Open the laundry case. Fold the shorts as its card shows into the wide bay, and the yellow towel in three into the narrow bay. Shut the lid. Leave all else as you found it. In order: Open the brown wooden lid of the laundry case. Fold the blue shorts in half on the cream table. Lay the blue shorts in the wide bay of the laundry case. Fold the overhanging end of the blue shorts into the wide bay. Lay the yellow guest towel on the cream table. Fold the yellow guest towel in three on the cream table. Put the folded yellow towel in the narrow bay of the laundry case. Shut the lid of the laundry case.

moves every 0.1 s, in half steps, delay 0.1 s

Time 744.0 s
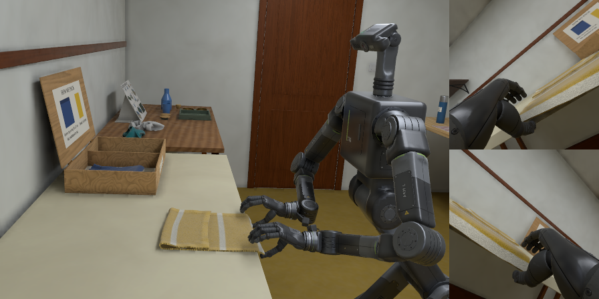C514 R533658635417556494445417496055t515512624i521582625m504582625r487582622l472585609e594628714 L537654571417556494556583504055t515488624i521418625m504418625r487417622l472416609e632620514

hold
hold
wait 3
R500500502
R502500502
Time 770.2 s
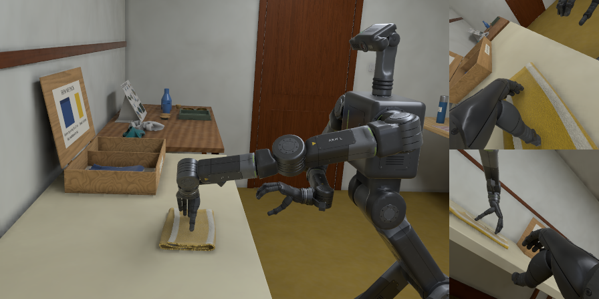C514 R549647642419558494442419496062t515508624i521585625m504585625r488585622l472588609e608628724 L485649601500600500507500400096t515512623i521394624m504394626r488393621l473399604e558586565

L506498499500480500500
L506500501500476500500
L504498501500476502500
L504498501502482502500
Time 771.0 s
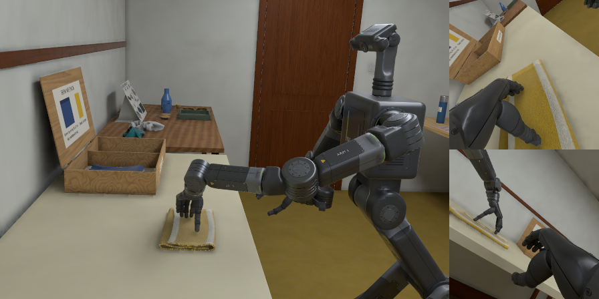C514 R549646642419558494442419496062t515508624i521585625m504585625r488585622l472588609e608628724 L486649601500600500528500404096t515512623i521394624m504394626r488393621l473399604e562593553

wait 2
L502498500
L502500500
L502502500498500498500
L502502500
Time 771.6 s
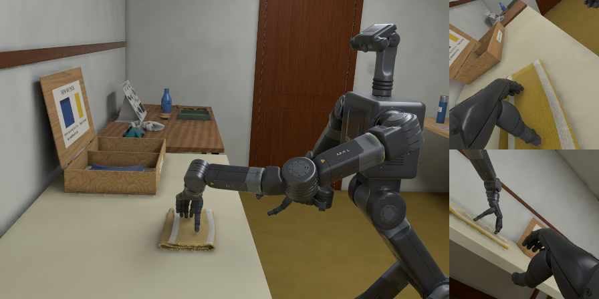C514 R549647642419558494442419496062t515508624i521585625m504585625r488585622l472588609e608628724 L486649601500600500528500404096t515512623i521394624m504394626r488393621l473399604e562593554

L502500500
L502500500
L502502500
L502502500
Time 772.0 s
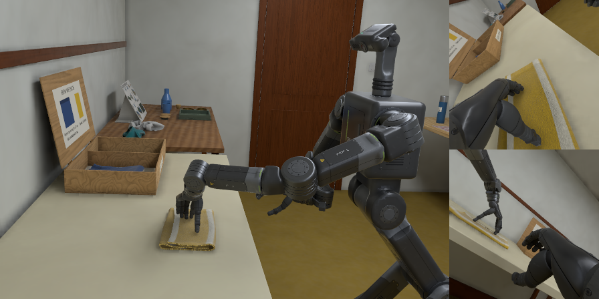C514 R549646642419558494442419496062t515508624i521585625m504585625r488585622l472588609e608628724 L486650601501600499528499404096t515512623i521394624m504394626r488393621l473399604e562593554

L502502500
hold
L502500500
L502500500
L502502500
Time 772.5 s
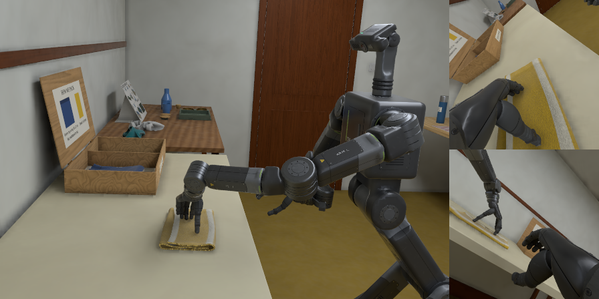C514 R549646642419558494442419496062t515508624i521585625m504585625r488585622l472588609e608628724 L486651601501600499528499404096t515512623i521394624m504394626r488393621l473399604e562593554

Lm500499499
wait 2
L502500498
R500498500
L502502500
hold
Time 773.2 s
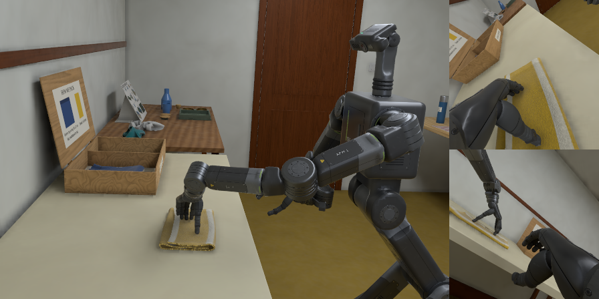C514 R548646642419558494442419496062t515508624i521585625m504585625r488585622l472588609e608628724 L486651601500600499528499404096t515512623i521394624m504393625r488393621l473399604e562594554

Lm501500501
hold
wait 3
L502500502500496500500
L503500504500492500500i501501500
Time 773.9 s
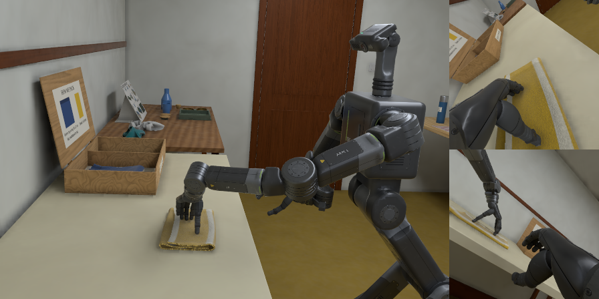C514 R548646642419558494442419496062t515508624i521585625m504585625r488585622l472588609e608628724 L486651601500600500529500404096t515512623i521394624m504394626r488393621l473399604e562594554

L503500506500488500500i500502500
L503502508500486500500t500499500i500502500
L503500508500486500500i500503501m499500500
L503500506500486500500t501499500i500504501
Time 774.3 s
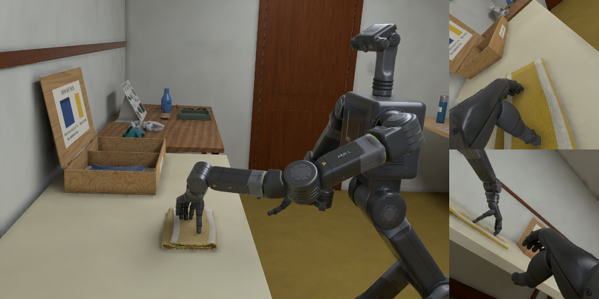C514 R549646642419558494442419496062t515508624i521585625m504585625r488585622l472588609e608628724 L486651602500600500537500407096t514512623i521396624m505394626r488393621l473399604e564596551

L503502506500486500500i500505502
L503502508498486500500i499506502
L503500506498486500500i499506502m499498500
L503500506500486500500t501499500m499498499
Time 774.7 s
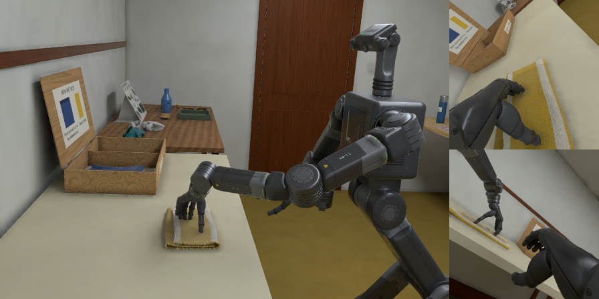C514 R549646642419558494442419496062t515508624i521585625m504585625r488585622l472588609e608628724 L487651604500600500546500411096t515512623i521401626m504395626r488393621l473399604e565597549

L503502506500486500500t501498500m499497499
L503502508500486500500t501498500
L501502508500486500500t501497501
L501502508500486500500i500501500m500497500
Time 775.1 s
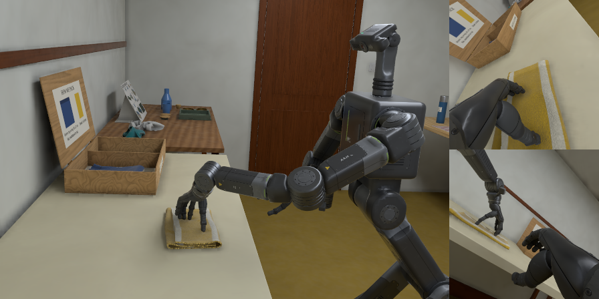C514 R549646642419558494442419496062t515508624i521585625m504585625r488585622l472588609e608628724 L487651605500600501554501416096t515510623i520403627m504395625r488393621l473399604e566599548

L503502506498486498500i500500499m500497500
L503502506498486498500i500499499
L503500506500486500500t502499500i501499500
L503502506500486500500m500497500
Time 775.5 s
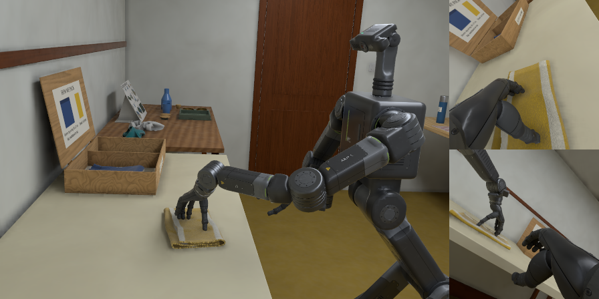C514 R549646642419558494442419496062t515508624i521585625m504585625r488585622l472588609e608628724 L487651607500600500562500422096t515509623i521401626m504393625r488393621l473399604e567599547

L503502506500490500500i500502501
hold
hold
Lm500499499
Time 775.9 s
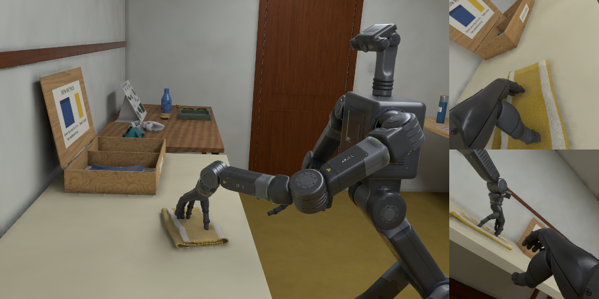C514 R549646642419558494442419496062t515508624i521585625m504585625r488585622l472588609e608628724 L488651607499600500566501425096t516509623i521402626m504393625r488393621l473398604e567600546

hold
Li500501500
Lt500499500
Lm499499500
hold
Lm500500501
Lm500500501
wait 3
Li501502500
hold
hold
Li500503501m500501500
hold
Li500504501
Li500504501
Li500504501
hold
hold
Lm500499499
hold
hold
Li500502500m499499500
hold
Lm499499501
hold
